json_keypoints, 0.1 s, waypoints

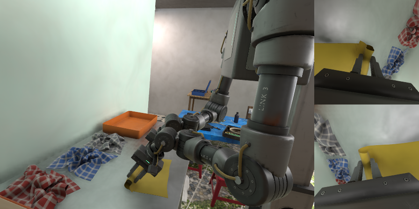R 427 -51 35, 54 4 -84, -84 -6 -54, 23. L 414 135 36, 54 4 -84, 84 7 54, 23. Base. Camera 201 670 452, 25 -94 -21, -96 -27 8
{"right": {"points": [362.3, -55.2, 135.5, 445.4, -49.3, 46.5, 409.5, -51.8, 23.1]}, "left": {"points": [348.6, 130.9, 136.5, 431.5, 136.9, 47.4, 395.7, 134.0, 24.1]}, "base": [0.0, 0.0, 0.000]}

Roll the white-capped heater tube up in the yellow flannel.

{"right": {"points": [341.6, -56.3, 116.4, 441.1, -49.0, 46.7, 413.1, -50.9, 18.1]}, "left": {"points": [327.1, 129.9, 117.1, 426.4, 137.4, 47.2, 398.3, 135.0, 18.6]}, "base": [0.0, 0.0, 0.001]}
